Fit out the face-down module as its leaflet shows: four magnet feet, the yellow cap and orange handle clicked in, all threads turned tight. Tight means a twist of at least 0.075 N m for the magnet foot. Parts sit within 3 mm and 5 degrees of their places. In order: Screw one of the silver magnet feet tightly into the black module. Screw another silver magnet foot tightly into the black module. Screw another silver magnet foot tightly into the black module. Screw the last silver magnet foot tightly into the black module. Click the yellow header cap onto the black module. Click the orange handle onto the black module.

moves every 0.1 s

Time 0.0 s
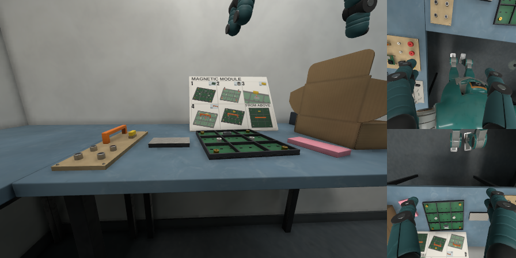C513 R530479291500600500401500489126t500425646i512574647m488574647e603434289 L458459285500600500599500510126t500575645i512426647m488426647e390419260 E494513

hold
B500499500
B501496500
B502492500
B502487500
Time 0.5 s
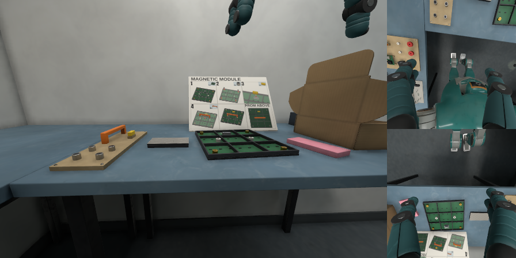C513 R530479292501600500401501489126t500425646i512574647m488574647e604434289 L458459285500600500599500510126t500575645i512426647m488426647e391419260 E494513

B503483500
B504480500
B505477500
B505473500
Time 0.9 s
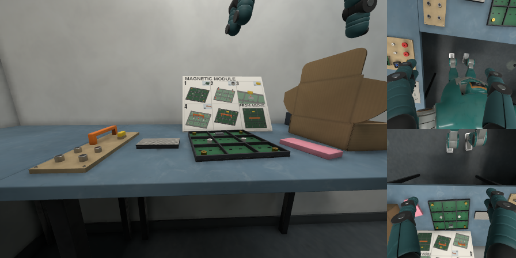C513 R530475292501600500401501489126t500425646i512574647m488574647e604430290 L458455285500600500599500511126t500575645i512426647m488426647e391416259 E494513

B506470500
B506468500
B506467499
B507465499
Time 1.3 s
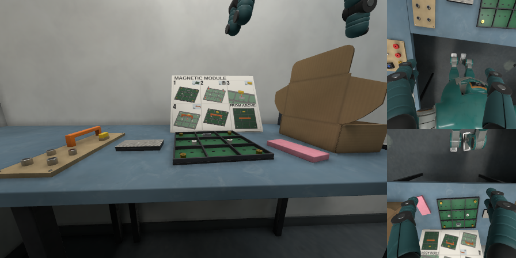C513 R536481295500600500401500489126t500425646i512574647m488574647e609436293 L464461288500600500599500510126t500575645i512426647m488426647e396422263 E494513

B508463500
B507462500
B507462500
B507462500
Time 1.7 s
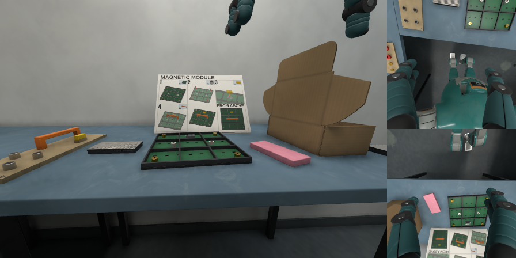C513 R532483290500600500401500489126t500425646i512574647m488574647e606438288 L461463283500600500599501511126t500575645i512426647m488426647e393423258 E494513

B508463500
B507464500
B507465500
B506466500
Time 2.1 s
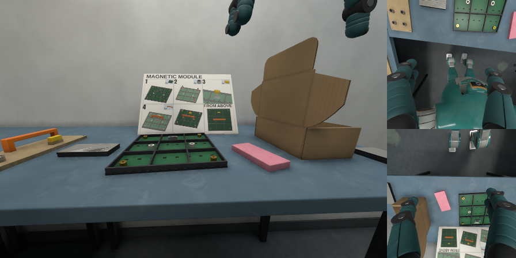C513 R532481293500600499401500489126t500425646i512574647m488574647e605436290 L460461287500600500599500510126t500575645i512426647m488426647e392421262 E494513

B506469499
B506472499
B505475500
B504478500
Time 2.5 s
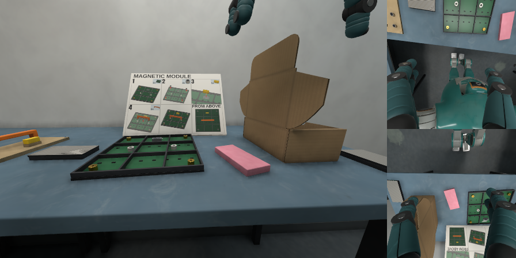C513 R530480292500600499401500489126t500425646i512574647m488574647e603435290 L458460286499600500599501510126t500575645i512426647m488426647e390421261 E494513

B503482500
B503485500
B502489500
B502493500
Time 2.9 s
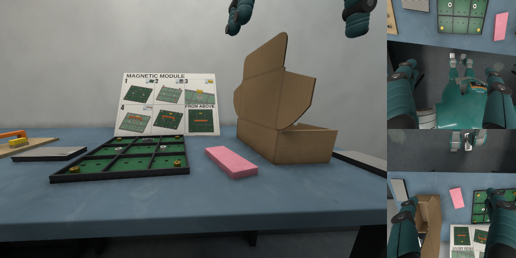C512 R530479293500600500401500488126t500425646i512574647m488574647e603434291 L459459285499600500599501512126t500575645i512426647m488426647e391419260 E494513

hold
hold
hold
hold
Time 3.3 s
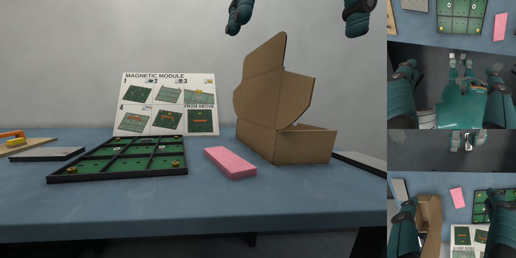C512 R530479293501600500401500488126t500425646i512574647m488574647e603434291 L458459285500600500599500512126t500575645i512426647m488426647e390419259 E494513

hold
E502500
E518501
E547503
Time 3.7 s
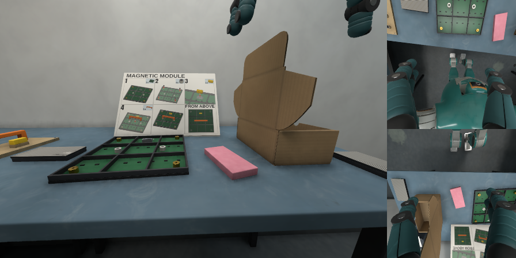C512 R530479293500600500401500489126t500425646i512574647m488574647e603434291 L458459285500600500599500511126t500575645i512426647m488426647e391419260 E495513

E581506
E606508
E615508
E605507
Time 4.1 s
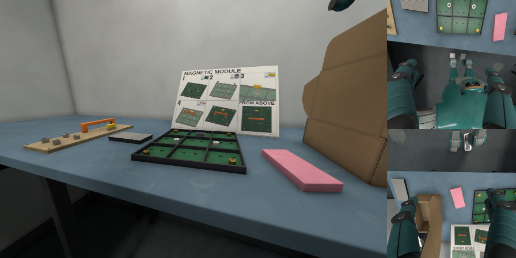C515 R552479279500600499403500523126t500425646i512574647m488574647e620434252 L482459296499600500597500477126t500575645i512426647m488426647e409420295 E517515

E577505
hold
hold
hold
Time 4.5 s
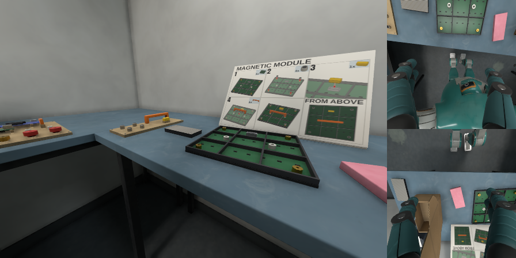C516 R564479258500600499415500553126t500425646i512574647m488574647e620433211 L504458297500600500585500447126t500575645i512426647m488426647e435419319 E532516

hold
hold
hold
hold
R495490492 L499490501500497500500t500492500i500508500m500508500
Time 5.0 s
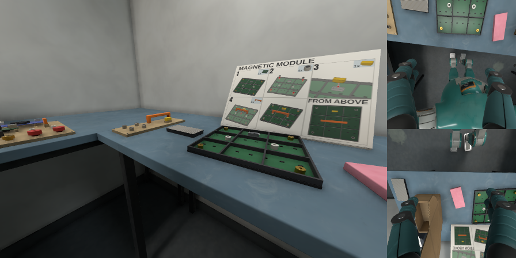C516 R564478257500600499416500554126t500425646i512574647m488574647e620433209 L504458297499600500584501446126t500575645i512426647m488426647e436419320 E533516

R490481484 L497481504500493500500t500488500i500512500m500512500
R487477480 L490489513500486500500t500489500i500511500m500511500
R488478481 L482504524500478500500t500491499i500511499m500511499
R490482485 L474517535500470500500t500493500i500511500m500511500
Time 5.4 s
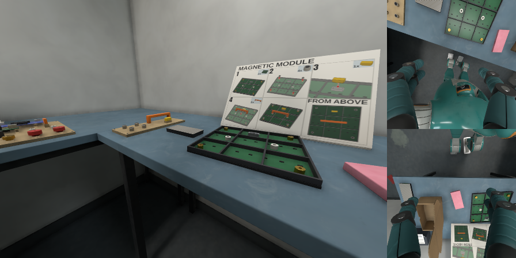C516 R559469249500600500416500554126t500425646i512574647m488574647e618429207 L499456305500600500595500469102t500561646i512442647m488442647e431420320 E533516

R493487489 L469526541500464500500t500494500i500511500m500511500
R496493494 L468531544500461500500t500494500i500512500m500512500e461522497
L468531544500460500500t500493500i500512500m500512500e464521494
L468531543501460500500t500493500i500512500m500512500e468522494
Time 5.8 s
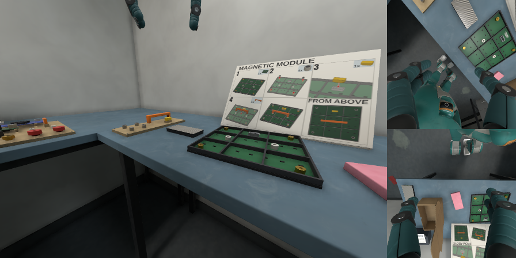C516 R558466247500600500416500554126t500425646i512574647m488574647e618427206 L485469323500600499596500528081t500553646i512456647m488456647e415429319 E533516

L467532543501460501500t500492500i500512500m500512500e472522494
L467531544500460501500t500491500i500512500m500512500e475519493
L468531543500460500500t500491500i500512500m500512500
L468532544501460500500t500491500i500512500m500512500
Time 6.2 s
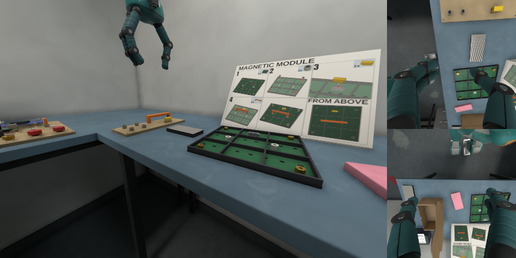C516 R558466247500600499416500554126t500425646i512574647m488574647e618427206 L471483343500600499562501578057t500543646i512469647m488469647e404438316 E533516

L468531543501461500500t500490500i500512500m500512500
L467531543501460500500t500488500i500510500m500510500
L468532542501460501500t500488500i500505500m500505500
L472534538501463501500t500487500i500504500m500504500
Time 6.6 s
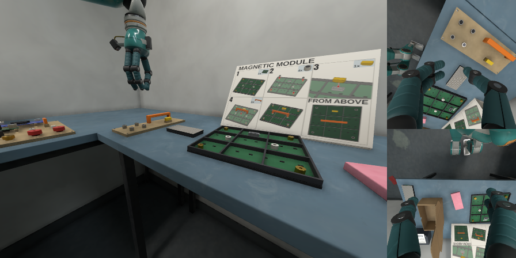C516 R558466247500600499416500554126t500425646i512574647m488574647e618427206 L458497361500600499507501600033t500530646i512480647m488480647e399443314 E533516

L477535532501467500500i500501500m500501500
L486533520501479500500t500493498i500507498m500507498
L493530509500490500500t500496500i500501500m500501500
L498522503t500494498i500504499m500504499
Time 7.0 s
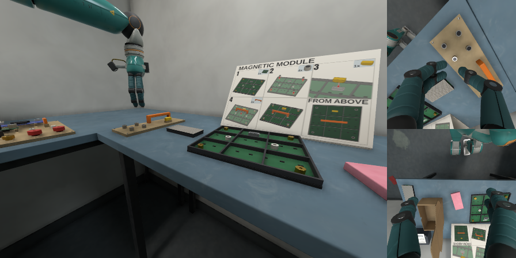C516 R558466247500600499416500554126t500425646i512574647m488574647e618427206 L452510369500600499480501598021t500521645i512483646m488483646e400446316 E533516

L500515501t500488497i500507498m500507498
L501508500t500499500i500498500m500498500
L500504499
L500502500
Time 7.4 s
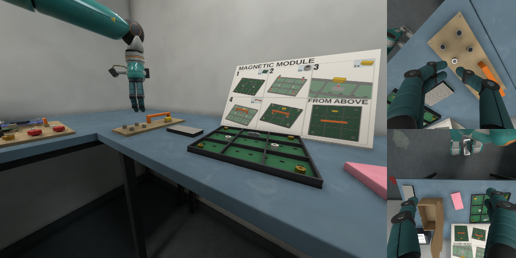C516 R558466247500600499416500554126t500425646i512574647m488574647e618427206 L452514369500600500480501598018t500518645i512483646m488483646e400446316 E533516

Lt500503501
Li500499501m500499501
hold
L500501500
L500507502
L501515505
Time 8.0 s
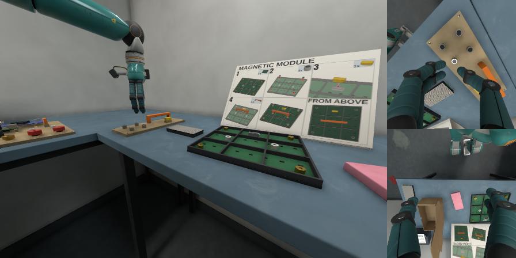C516 R558466247500600499416500554126t500425646i512574647m488574647e618427206 L452515369500600500480500598021t500520645i512481647m488481647e400447316 E533516

L501520507e507498505
L501522507501500500500
L501520505
L500519502
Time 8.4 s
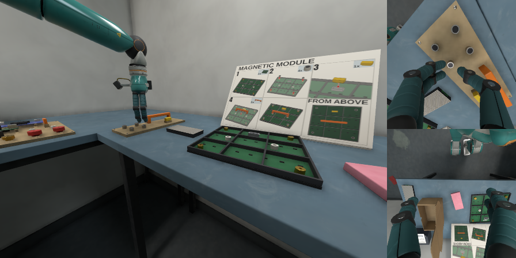C516 R558466247500600499416500554126t500425646i512574647m488574647e618427206 L453524372500600500480500598021t500520645i512481647m488481647e403447319 E533516

L500515501
L500511500
L500507500
L500504500
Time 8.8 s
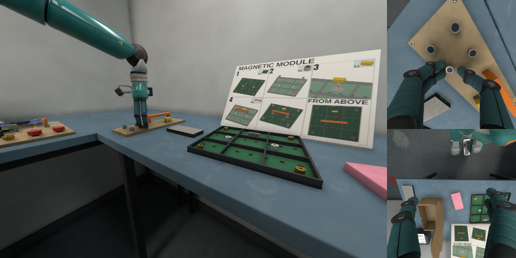C516 R558466247500600499416500554126t500425646i512574647m488574647e618427206 L453529372500600500480500598021t500520645i512481647m488481647e404448320 E533516

hold
L500501500
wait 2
Lt500496500i500505500m500506500
hold
Lt500496500i500506500
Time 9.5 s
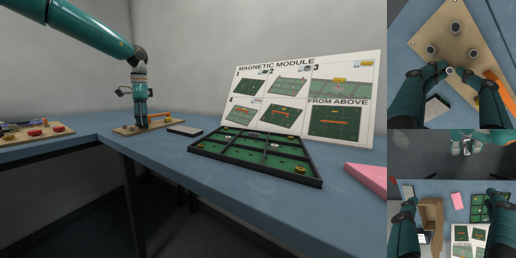C516 R558466247500600499416500554126t500425646i512574647m488574647e618427206 L453530372500600500480500598014t500517645i512485647m488486647e404448320 E533516

Lt500496500i500505500m500505500
Lt500496500i500504500
Lt500498499i500502499m500502499
Lt500495498i500505498m500504498
